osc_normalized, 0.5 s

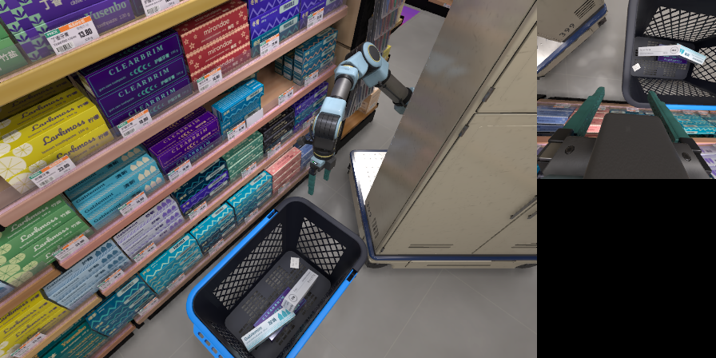R 630 168 509, 0 14 -99, 66 74 10, 80. Camera 792 799 1402, 1 -59 -81, -100 0 -1

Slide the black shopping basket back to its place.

done
